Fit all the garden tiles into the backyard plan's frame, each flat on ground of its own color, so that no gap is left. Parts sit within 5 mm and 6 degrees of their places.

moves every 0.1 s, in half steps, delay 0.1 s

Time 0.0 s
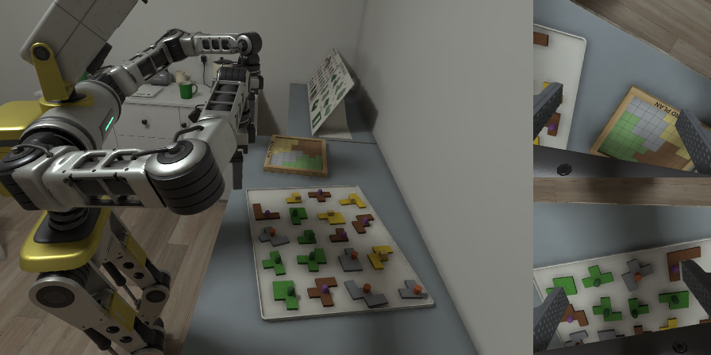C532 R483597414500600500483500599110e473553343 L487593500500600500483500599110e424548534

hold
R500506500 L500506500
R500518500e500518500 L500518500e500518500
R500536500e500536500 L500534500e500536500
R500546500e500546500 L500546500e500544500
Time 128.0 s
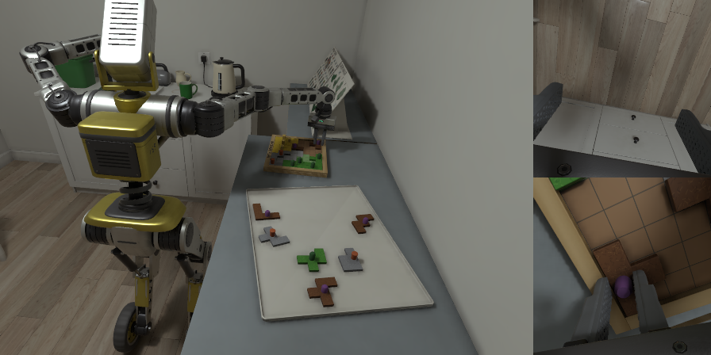C532 R562650566500600500405500531022e494593543 L350610593500600500400500509110e301566542

hold
R500492500
R500480500
R501466497
R501460490500504500500
R504464470500510500500
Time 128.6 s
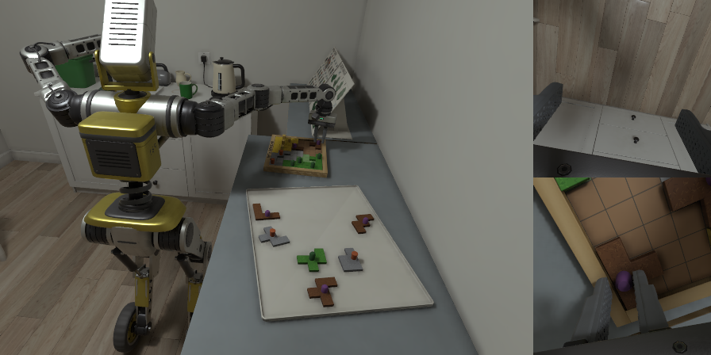C532 R562646566500600500405500531022e494591543 L350610593500600500400500509110e301566542

R507474446500516500512
R511486416500526500500
R516496396500532500500e504506500
R518500383500534500500e514510492
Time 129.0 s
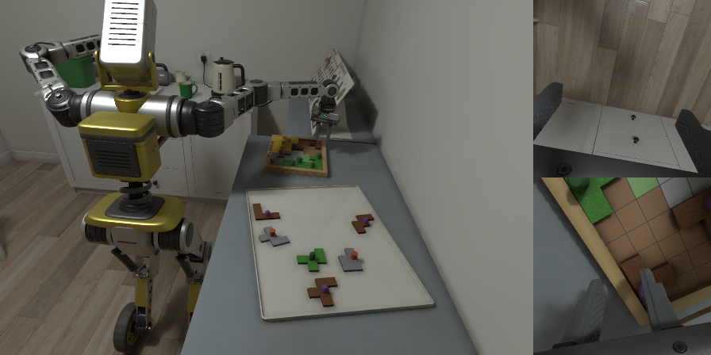C532 R564640554500600500410500543034e492588544 L350610593500600500400500509110e301566542

R518500378500536500500
R516500379498538501500
R516500379498538501500
R518500378498536501500
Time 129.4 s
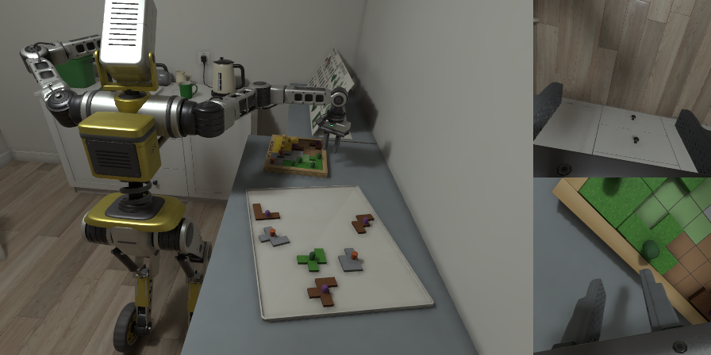C532 R567640531501600501422500563034e497589541 L350610593500600500400500509110e301566542

R518500378500536500500
R516500379500536500500
R516500379500536500500
R518500378498538501500
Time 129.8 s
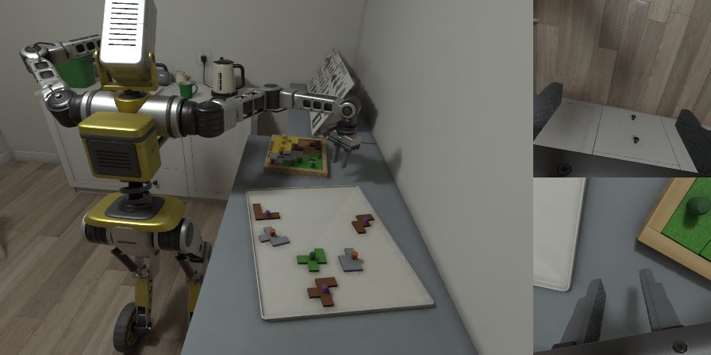C532 R572640501500600500446500584034e507588534 L350610593500600500400500510110e301566542

R519500380498538501500e557506437
R519500380499536498500e554506432
R518500378499536498500e552502424
R516504379500536500500
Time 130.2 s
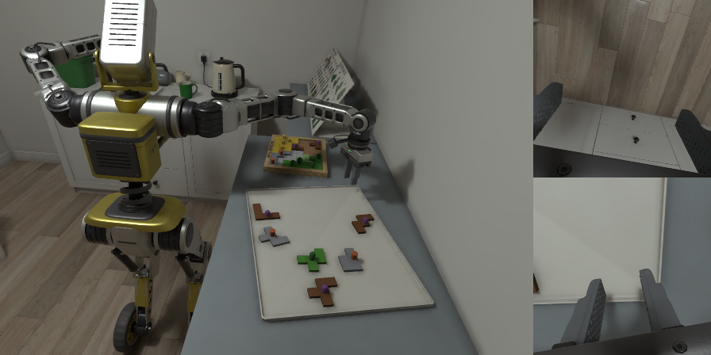C532 R575640478500600500469500595034e520589520 L350610593500600500400500509110e301566542

R517506381500536500500
R516510393500532500500
R513514408500528500500
R508514436499520498500
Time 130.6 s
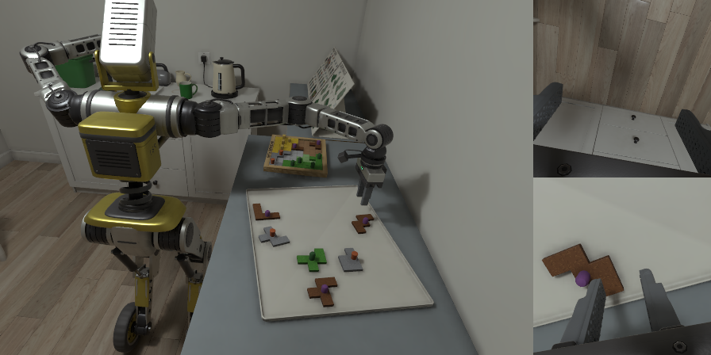C532 R579641449499600500498500600034e529588500 L350610593500600500400500509110e301566542

R506514460499512498500
R503512485
R502508495
hold
